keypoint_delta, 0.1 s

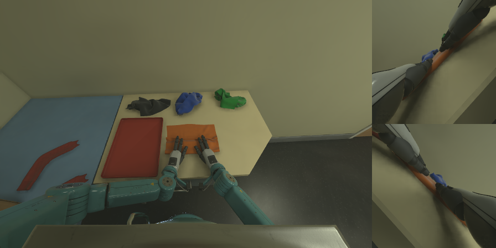R 96 670 311, -9 90 42, -19 -43 88, 29, tips 55 104 74, 26 143 97, 4 153 102. L -42 671 305, 5 90 43, -9 44 -90, 29, tips 56 -104 74, 27 -142 98, 4 -153 102. Base. Head 0 52. Camera 1428, 0 78 62, 100 0 0

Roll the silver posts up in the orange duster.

R500502501500498502501503494t501500500i500498502m500500500 L500502501499498502498503494t501500501i500502502m500501501 B500500500 E500500
